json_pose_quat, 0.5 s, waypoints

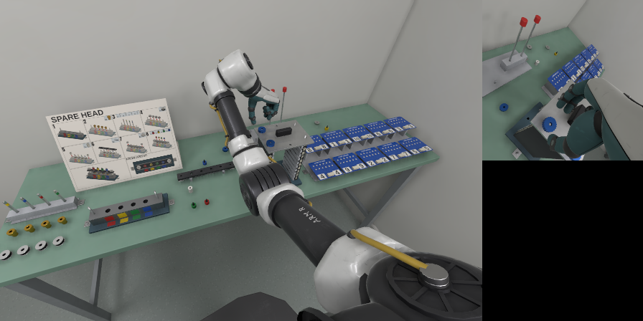R 585 -392 286, 0 0 -100, 12 -99 0, 42, tips 15 18 125, 24 75 125, 6 75 126, -10 40 66, -22 40 59. Base. Head -28 45. Camera 68 -42 713, 62 -33 -71, -47 -88 0
{"arm": {"position": [0.585, -0.392, 0.286], "rotation": [0.000, -0.998, -0.058, 0.001], "gripper": 0.042, "thumb": [0.015, 0.018, 0.125], "index": [0.024, 0.075, 0.125], "middle": [0.006, 0.075, 0.126], "ring": [-0.010, 0.040, 0.066], "little": [-0.022, 0.040, 0.059]}, "base": [0.000, 0.000, 0.000], "head": [-0.487, 0.786]}

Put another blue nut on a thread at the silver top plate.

{"arm": {"position": [0.591, -0.375, 0.292], "rotation": [0.001, -0.982, -0.187, 0.001], "index": [0.024, 0.075, 0.126], "ring": [-0.010, 0.041, 0.064], "little": [-0.021, 0.040, 0.059]}, "base": [-0.001, 0.000, 0.000]}
